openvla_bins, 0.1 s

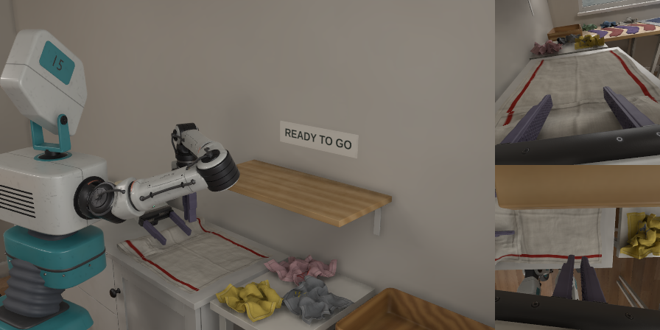R -174 157 1574, 1 96 28, 58 22 -79, 13. L -255 254 1837, 67 51 -54, -71 20 -68, 100. Base. Camera 839, -1 -96 -29

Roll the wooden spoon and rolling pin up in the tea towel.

128 128 128 128 128 128 26 128 129 128 128 128 128 199 128 128 128
